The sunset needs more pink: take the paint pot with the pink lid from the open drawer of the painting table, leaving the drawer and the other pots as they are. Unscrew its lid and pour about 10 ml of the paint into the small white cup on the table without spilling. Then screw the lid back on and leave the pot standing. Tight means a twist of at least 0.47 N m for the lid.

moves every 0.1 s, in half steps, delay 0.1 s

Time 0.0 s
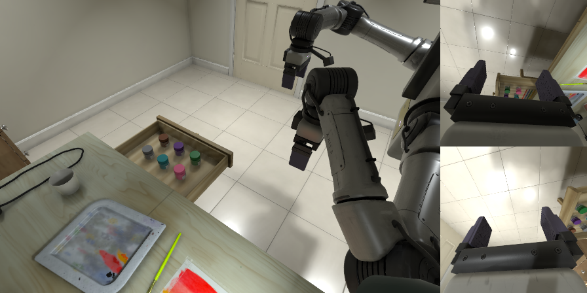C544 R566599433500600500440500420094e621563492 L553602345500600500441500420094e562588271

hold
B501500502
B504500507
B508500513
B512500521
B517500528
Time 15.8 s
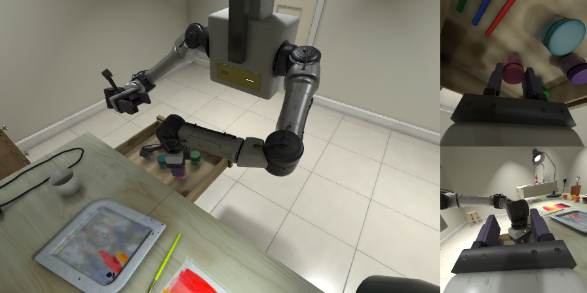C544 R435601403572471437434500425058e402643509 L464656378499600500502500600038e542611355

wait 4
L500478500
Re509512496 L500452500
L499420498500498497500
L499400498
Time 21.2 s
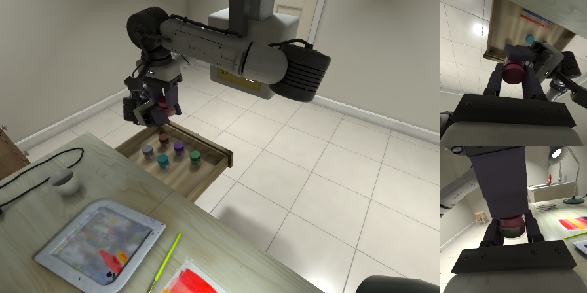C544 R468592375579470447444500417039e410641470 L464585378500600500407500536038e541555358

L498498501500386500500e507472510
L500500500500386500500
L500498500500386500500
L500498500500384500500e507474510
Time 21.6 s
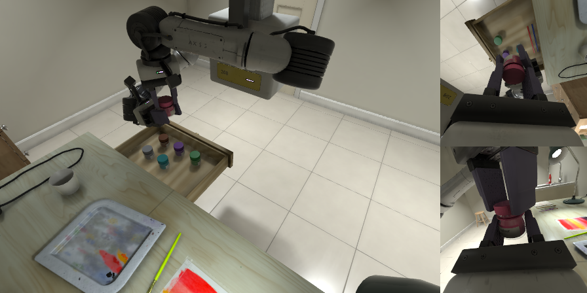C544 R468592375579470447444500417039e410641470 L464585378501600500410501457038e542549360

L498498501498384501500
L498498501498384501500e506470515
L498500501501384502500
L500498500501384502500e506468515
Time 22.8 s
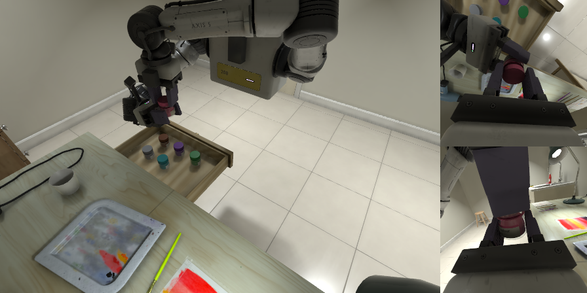C544 R468592375579470447444500417039e411641470 L464584378501600500597500477038e544531370

L500498500500388500500
L500498500500412500500
L500498500500440500500e498496504
L500492500498470501500
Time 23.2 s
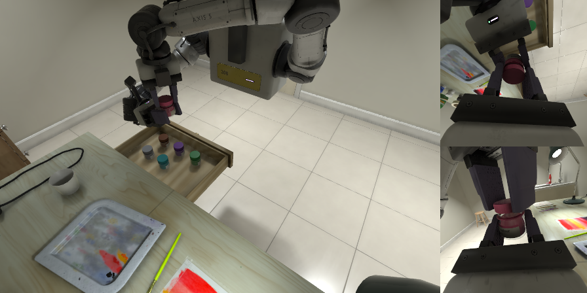C544 R468592375579470447444500417039e410641470 L464584378500600500589500545038e544525376

L500486500
L500488500
hold
L500500500
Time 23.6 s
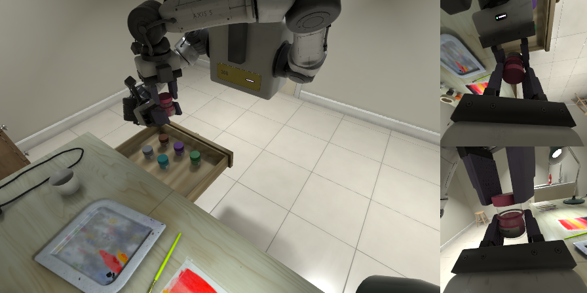C544 R468592375579470447444499417039e410641470 L463582378500600500585500552038e545525376

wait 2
L500490500
R497500500 L500478500
R486504495500504500500 L500472500
R470508490502510499500 L500476500
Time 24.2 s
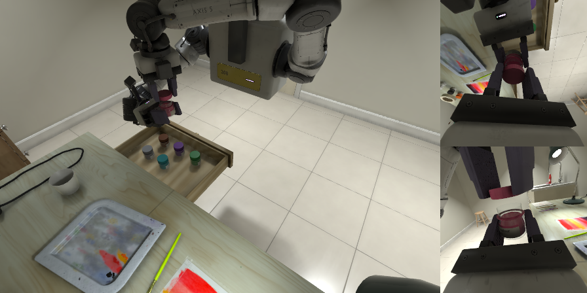C544 R468592375579470447444499417039e410641470 L464579378500600500585500552038e545524376

R448512484502516499500 L500486500
R429516478501522502500
R411522472501528502500
R402526469500532500500
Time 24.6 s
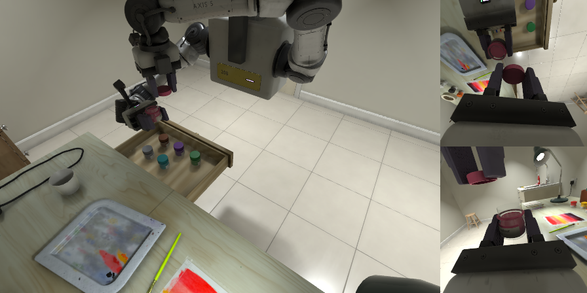C544 R456595371572471437434500425039e409642473 L464577378500600500585500552038e545523377

R398530467502532503500
R398530467509532508500 L500500500
R400530467520532513500e451442522
R402530469528532517500e436416525
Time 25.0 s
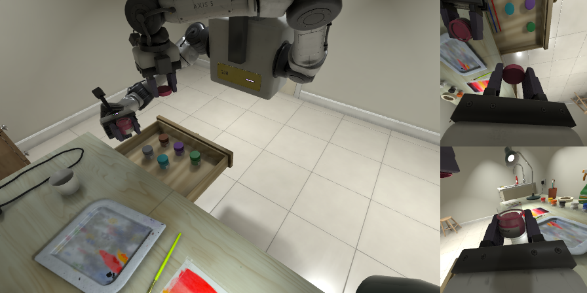C544 R435601364557476421419500442039e407641476 L464577378500600500585500552038e545524377

R400532470534532519500e437402522
R401534472536530518500e445396514
R402534473536530515500
R399534476535530514500
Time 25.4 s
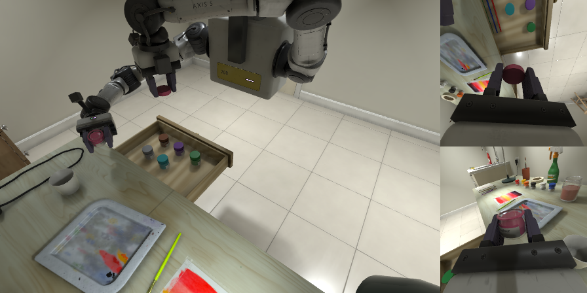C544 R415608357539503408408500461039e395623480 L463577378500600500585500552038e545523377

R397538483537526512500
R400542490538518511500
R413544501537508510500
R429540506530502507500
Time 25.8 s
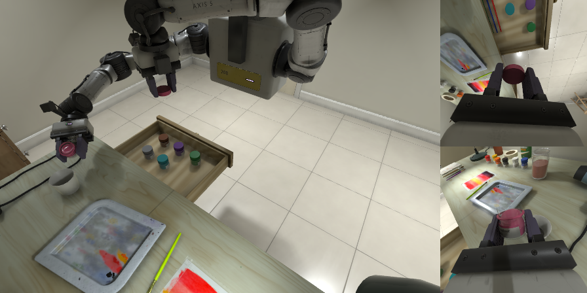C544 R395616354523530407403500476039e390606479 L463577378500600500585500552038e545523377

R449532506522500506500
R468522504515500504500
R485512504
hold
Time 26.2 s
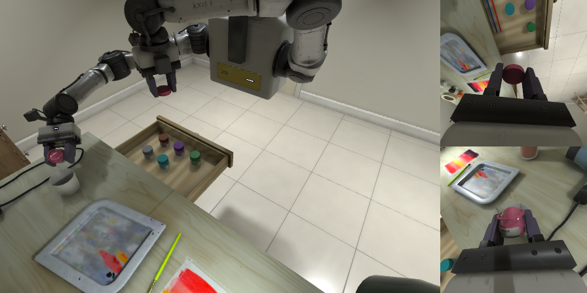C544 R385622355522544413403500476039e391603476 L463577378500600500585500552038e545523377

hold
hold
hold
hold
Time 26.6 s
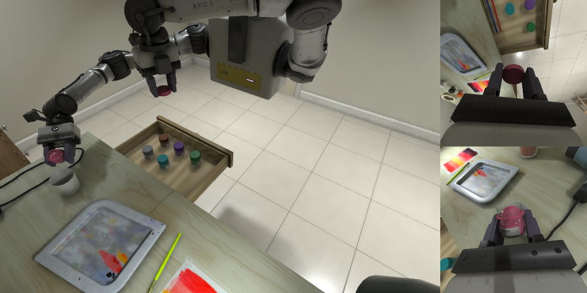C544 R385622355522544413403500476039e391603476 L463577378500600500585500552038e545523377

hold
hold
hold
R501502494514500505500
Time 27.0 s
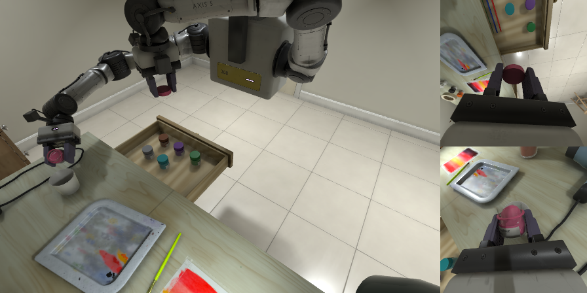C544 R385622355522544413403500476039e391603476 L463577378500600500585500552038e545523377

R503506490528500507500
R502504489536500508500
R501508494536500508500
R498508501537500510500
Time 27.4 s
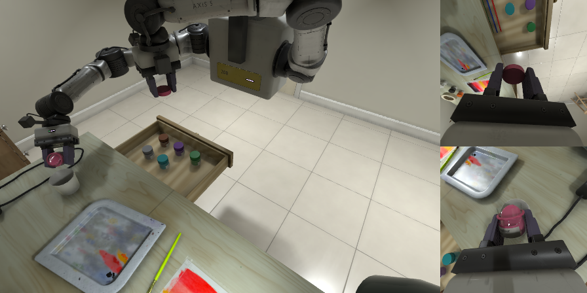C544 R385623354520560423403500476039e392598471 L463577378500600500585500552038e545523377

R499510506537500510500e515458464
R499506506536500508500e517456460
R498504504533500508500
R500502503522500506500
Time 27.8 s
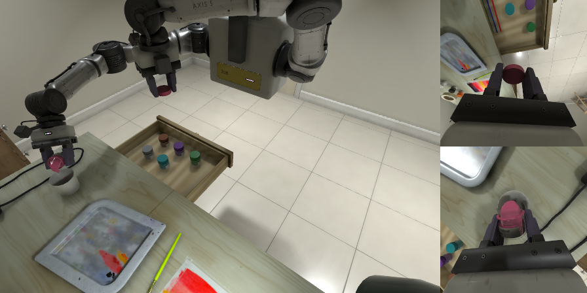C544 R385625355515579441403500475039e395589463 L463577378500600500585500552038e545523377

hold
hold
hold
hold
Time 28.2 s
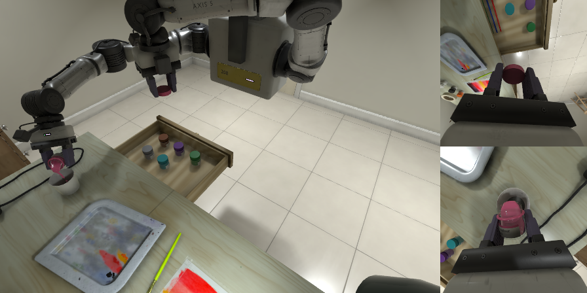C544 R385625355514583446403500476039e397586460 L463577378500600500585500552038e545523377

hold
hold
hold
hold
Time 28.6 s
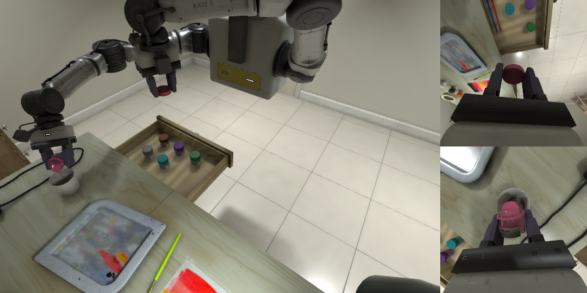C544 R385625355514583446403500476039e397586460 L464577378500600500585500552038e545523377

hold
hold
hold
hold
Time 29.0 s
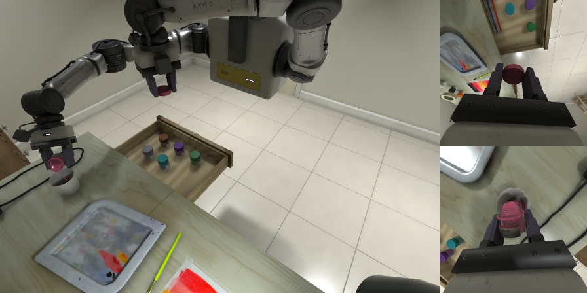C544 R385625355514583446403500476039e397586460 L463577378500600500585500552038e545523377

hold
hold
hold
hold
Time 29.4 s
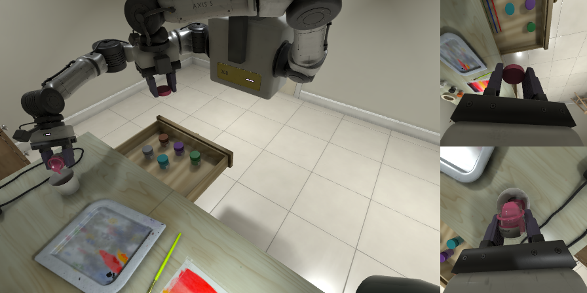C544 R385625355514583446403500476039e397586460 L463577378500600500585500552038e545523377

R500500500497500500500
R500498497485500496500
R499494496470500493500
R499492496463500490500
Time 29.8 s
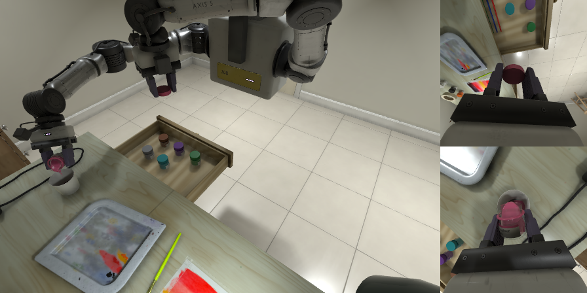C544 R385625355515579440403500476039e396587461 L463577378500600500585500552038e545523377

R502490496460500490500
R504490492460500490500
R503490490460500490500
R503490490460500490500
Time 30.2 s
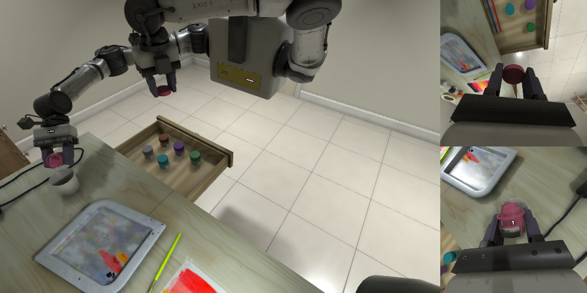C544 R385623353520558421403500476039e392595469 L463577378500600500585500552038e545523377

R503490490460500490500
R503488490460500490500
R503484490461500492500
R503478490461500492500
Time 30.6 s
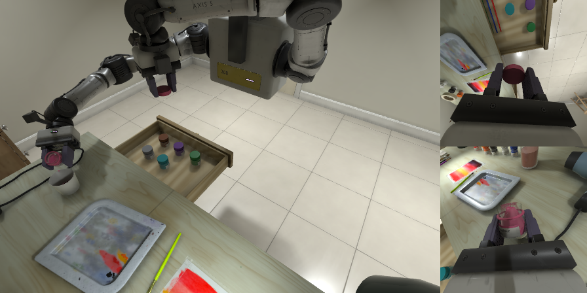C544 R386620351523532408403500476039e392607473 L463577378500600500585500552038e545523377

R503476490461500492500
R500484493475500494500
hold
hold
